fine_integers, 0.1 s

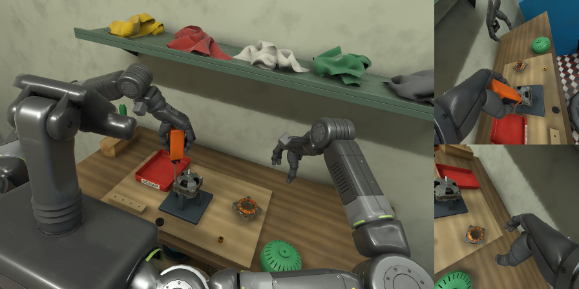R 497 -323 255, 0 0 -100, 82 57 0, 68, tips 15 6 124, 23 88 126, 6 88 125, -10 40 66, -21 39 59. L 413 -6 276, 1 1 -100, -50 86 0, 37, tips 14 -22 124, 21 -76 125, 4 -72 125, -12 -69 122, -28 -87 110. Base. Camera -126 -300 711, 79 24 -56, 36 -93 11
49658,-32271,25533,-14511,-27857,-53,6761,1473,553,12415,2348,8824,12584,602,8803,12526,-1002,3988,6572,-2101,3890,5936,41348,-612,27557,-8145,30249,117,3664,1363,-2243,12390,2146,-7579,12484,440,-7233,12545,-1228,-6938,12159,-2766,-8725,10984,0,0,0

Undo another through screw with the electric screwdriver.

49734,-32278,25512,-14508,-27852,-45,6760,1489,602,12415,2345,8841,12583,599,8820,12528,-1020,3986,6561,-2151,3942,5884,41349,-562,26582,-8149,30316,224,2165,1877,-6244,10784,2082,-5711,12078,481,-5797,12131,-1240,-6530,12067,-2772,-8751,11007,-2,-5,2
